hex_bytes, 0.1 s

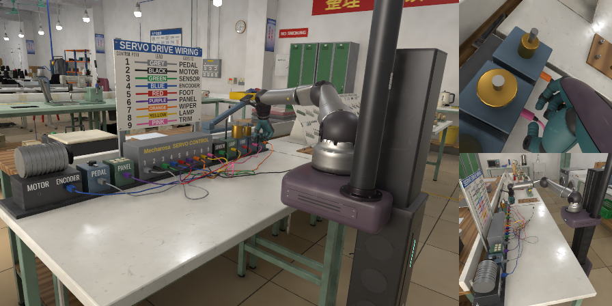R 151 338 1558, -33 94 -13, 62 31 72, 10, tips 17 29 106, 18 65 108, 7 43 74, -10 41 64, -22 40 58. Base. Camera 403, 1 25 97, 100 -4 0

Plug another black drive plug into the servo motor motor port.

79C7F77B37038907B0E2F800800800800800800800800800800800800800800800800800800
